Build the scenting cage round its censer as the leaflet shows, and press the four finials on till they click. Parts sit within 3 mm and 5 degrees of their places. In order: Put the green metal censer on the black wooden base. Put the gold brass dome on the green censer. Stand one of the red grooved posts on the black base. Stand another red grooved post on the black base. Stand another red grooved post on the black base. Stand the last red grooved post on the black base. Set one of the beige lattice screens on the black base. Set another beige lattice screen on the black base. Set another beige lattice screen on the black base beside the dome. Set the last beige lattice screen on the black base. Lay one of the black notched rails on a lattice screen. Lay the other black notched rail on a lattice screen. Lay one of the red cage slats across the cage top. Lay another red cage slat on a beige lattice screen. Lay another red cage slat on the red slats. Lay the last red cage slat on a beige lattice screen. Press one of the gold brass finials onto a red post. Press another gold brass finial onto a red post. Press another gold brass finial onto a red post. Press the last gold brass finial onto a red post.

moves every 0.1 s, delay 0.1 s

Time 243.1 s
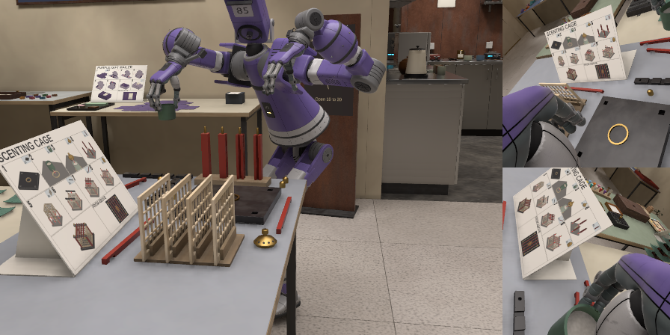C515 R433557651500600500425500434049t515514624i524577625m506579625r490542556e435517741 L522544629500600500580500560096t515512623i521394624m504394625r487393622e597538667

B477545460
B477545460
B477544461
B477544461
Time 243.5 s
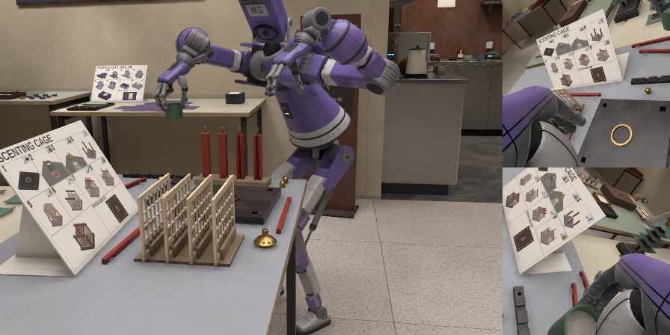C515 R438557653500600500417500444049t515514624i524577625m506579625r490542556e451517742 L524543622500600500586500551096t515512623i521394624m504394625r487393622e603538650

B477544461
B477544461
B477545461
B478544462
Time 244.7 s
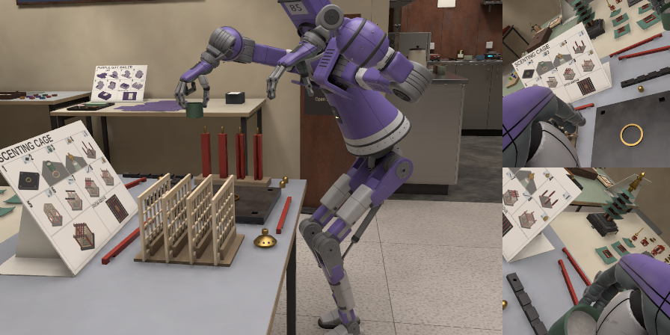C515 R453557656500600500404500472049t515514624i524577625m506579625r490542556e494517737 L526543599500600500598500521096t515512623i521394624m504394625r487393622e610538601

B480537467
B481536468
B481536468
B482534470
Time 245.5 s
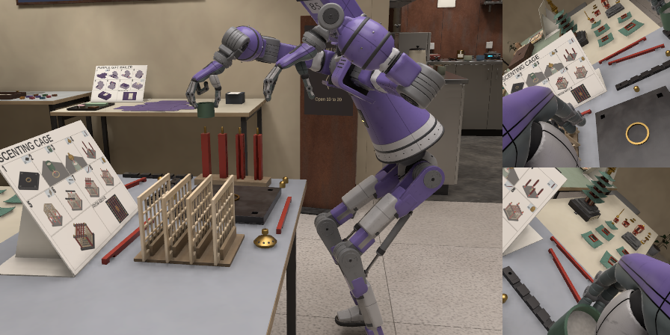C515 R462557656500600500401500489049t515514624i524577625m506579625r490542556e516517728 L523544587500600500600500504096t515512623i521394624m504394625r487393622e607538575

B485528475
B486527476
B487525478
B488523479
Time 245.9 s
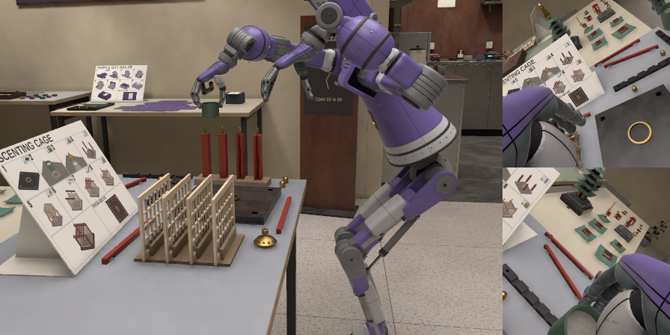C515 R466557655500600500400500496049t515514624i524577625m506579625r490542556e524517724 L522544583500600500600500497096t515512623i521394624m504394625r487393622e605538564

B488522480
B489521482
B489519483
B490517484
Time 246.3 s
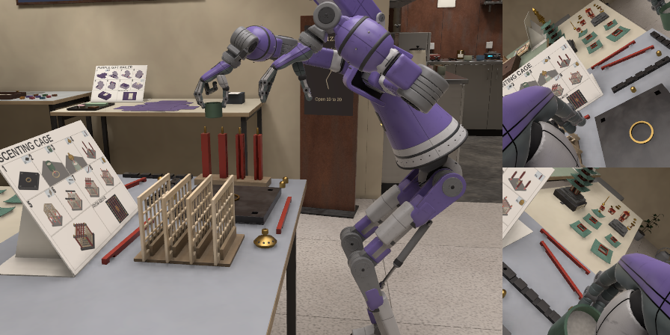C515 R469557654500600500400500501049t515514624i524577625m506579625r490542556e531517720 L521544579500600500600500492096t515512623i521394624m504394625r487393622e602538556

Rt500517498i500490499r500501500 B491516486
B492515487
B493513489
B494511490
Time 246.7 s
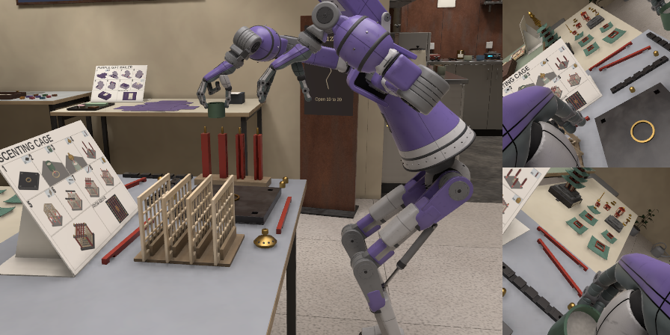C515 R471557653500600500400500506049t514514625i525576626m506578625r490543556e535517717 L520544576500600500599500488096t515512623i521394624m504394625r487393622e600538551

B495510491
B496508493
Rt502519497i499492499 B497506494
B498504496
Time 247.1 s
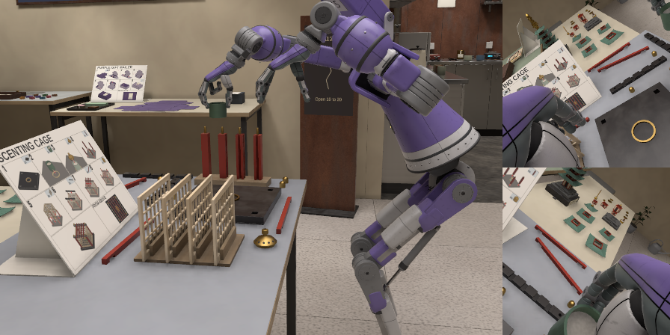C515 R471557653500600500400500507049t514514625i525576626m506578625r490543556e537517715 L519544575500600500599500486096t515512623i521394624m504394625r487393622e599538548

B498503497
hold
B499502500
B499505500
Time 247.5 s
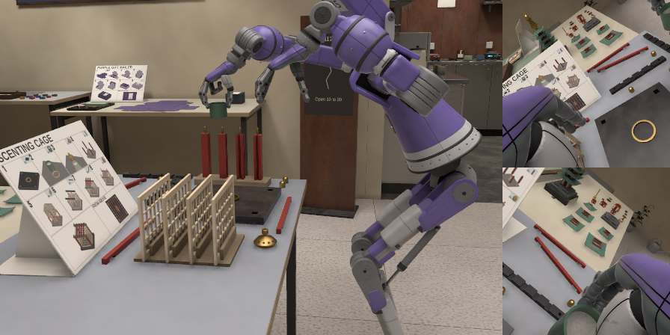C515 R472557653500600500400500508049t515514624i524577626m506578625r490543556e538517715 L519543575500600500599500485096t515512623i521394624m504394625r487393622e599538547

B499509499
B498513498
B497517498
B496520498
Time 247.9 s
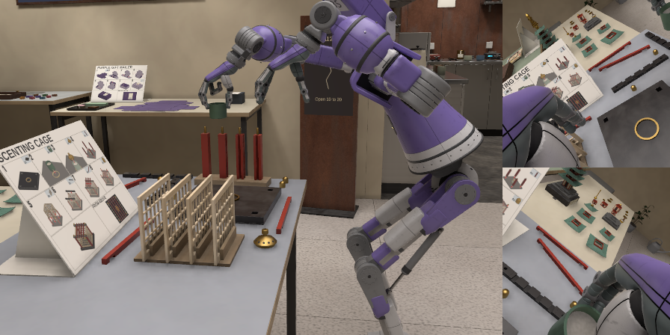C515 R472557649500600500400500508049t515514624i524577626m506578625r490543556e538517710 L519543571500600500599500485096t515512623i521394624m504394625r487393622e598538542

B495523498
B495526497
B495530496
Rt503518497i498491498 B494532496
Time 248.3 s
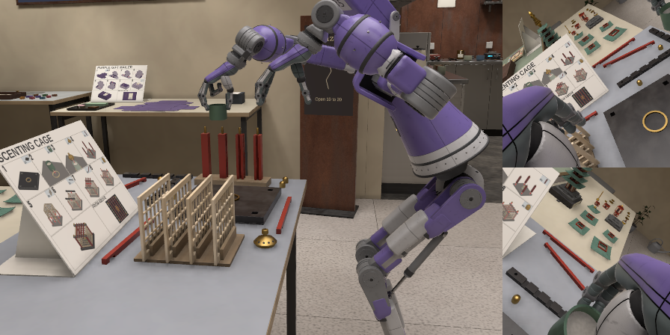C515 R472557640500600500400500509049t515514624i524577626m506578625r490543556e539517700 L519543561500600500599500484096t515512623i521394624m504394625r487393622e598538532

B493535496
B493536496
B493538496
B493539496
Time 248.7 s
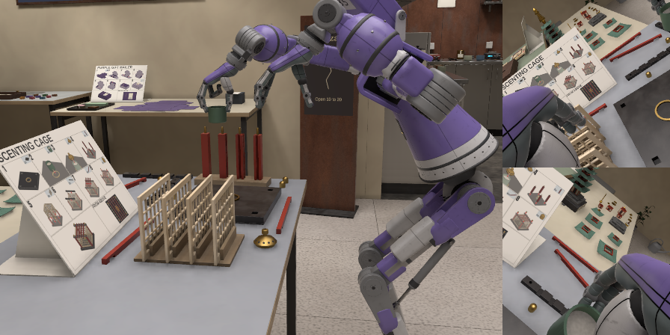C515 R472557626500600500401500510049t516514624i524577625m506578625r490543556e540517686 L518543547500600500599500483096t515512623i521394624m504394625r487393622e597538517

B493540495
B493541495
B492541495
B492541496
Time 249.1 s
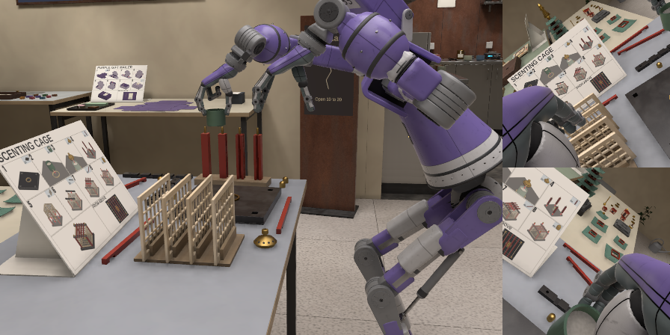C515 R472557611500600500401500512049t516514624i524577625m506578625r490543556e540517671 L517544531500600500598500482096t515512623i521394624m504394625r487393622e595538501

Rt500518497 B492541495
B493540495
B493539495
B493537496
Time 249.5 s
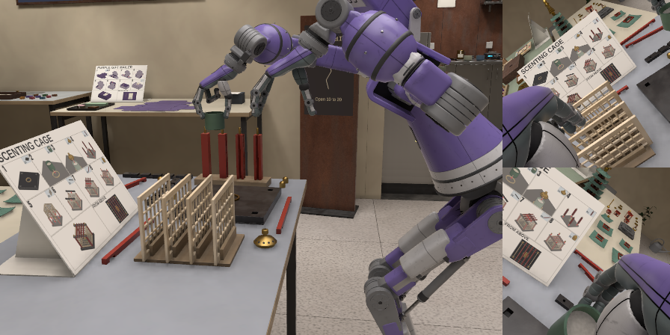C515 R472557595500600500401500513048t516514624i523577625m506578625r490543556e541517655 L515544514500600500598500480096t515512623i521394624m504394625r487393622e593538484

B493535496
B494533496
B494531497
B495528497
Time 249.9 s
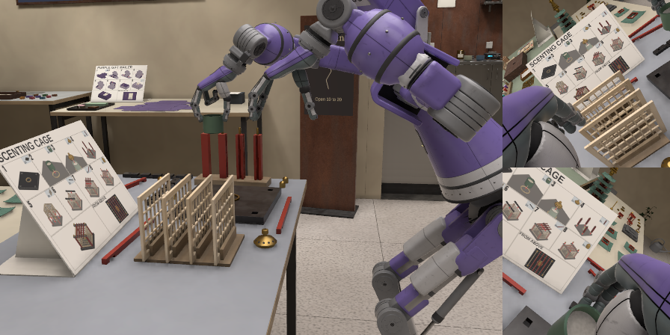C515 R472557584500600500401500514049t516514624i523577625m506578625r490543556e541517642 L514544503500600500598500479096t515512623i521394624m504394625r487393622e592538471

B495525497
B496523497
B497519498
B497515498
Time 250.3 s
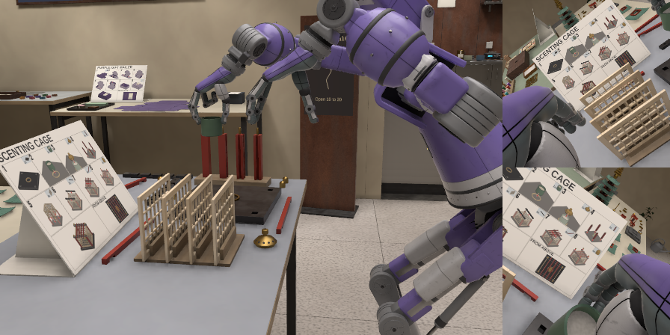C515 R471557576500600500401500515049t516514624i523577625m506578625r490543556e541517633 L513544494500600500598500478096t515512623i521394624m504394625r487393622e591538461

B498511499
B498507499
B499504500
hold
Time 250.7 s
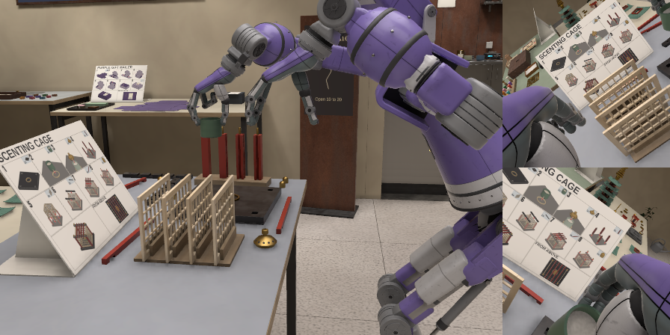C515 R471557573500600500401500515049t516514624i523577625m506578625r490543556e542517629 L513544491500600500598500478096t515512623i521394624m504394625r487393622e590538458

hold
Rt499518497
hold
hold
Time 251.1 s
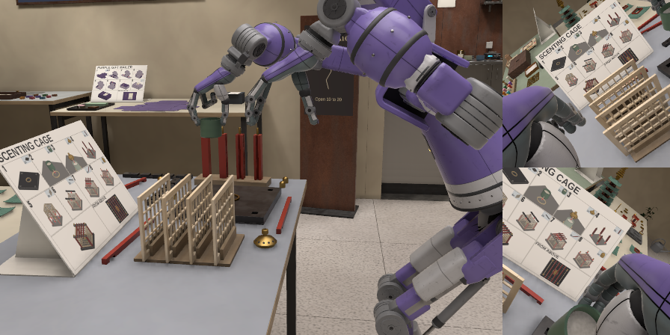C515 R471557573500600500401500515048t514514624i523577625m506578625r490543556e542517629 L513543491500600500598500478096t515512623i521394624m504394625r487393622e590538458

R502506504
R503515510
R504526517
R505534522500501500500
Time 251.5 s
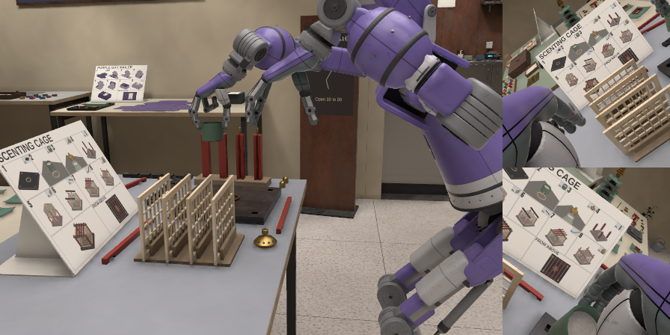C515 R472562576499600500401499515048t514514624i523577625m506578625r490543556e541520635 L513544491500600500598500478096t515512623i521394624m504394625r487393622e591538458

R507539525t502518497m500491498
R508541526500501499500e501519529
R507541527e503517528
R507543528500501499500e504519527
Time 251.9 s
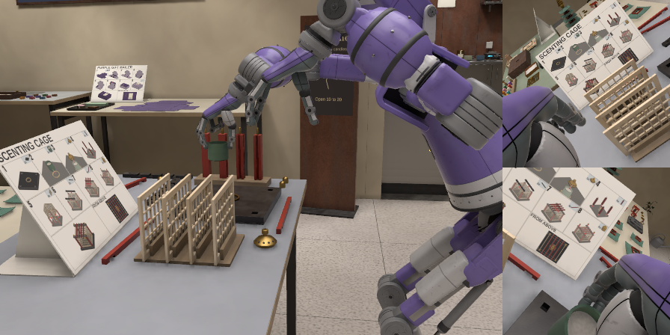C515 R476579587500600500401500516049t515514624i523577625m506578625r490543556e542528646 L513543491500600500598500478096t515512623i521394624m504394625r487393622e590538458

R507542527500501500500e506520527
R508542525e506521523
R507542522500501500500e506521519
R505540516e505520513
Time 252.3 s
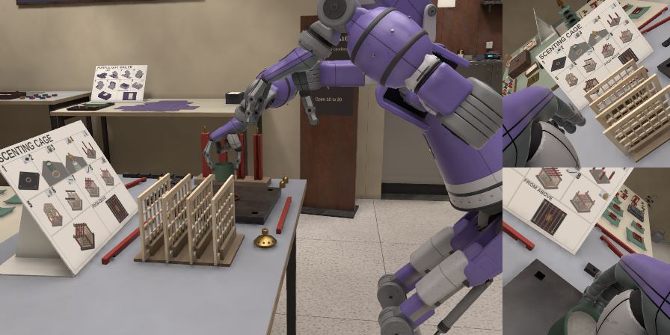C515 R479599598500600500402500518049t515514624i523577625m506578625r490543556e544537656 L513544491500600500598500478096t515512623i521394624m504394625r487393622e591538458

R502532510
R501522504500500499500
R500510501
hold
